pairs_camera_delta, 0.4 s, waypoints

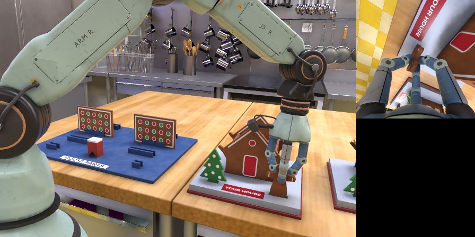R 244 132 680, -9 97 22, 40 -17 90, 4, tips 0 -14 147, 7 5 145, -6 5 146. Base. Camera 385, 3 -96 -28

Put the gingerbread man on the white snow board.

position x=+0 y=+4 z=+1 rotation rx=+0.0 ry=+0.0 rz=+0.0 grip=-4 thumb thumb_x=+0 thumb_y=+10 thumb_z=-5 index index_x=-7 index_y=-5 index_z=-4 middle middle_x=+8 middle_y=-7 middle_z=-5 | base forward=+0 left=+0 turn_left=+0.0
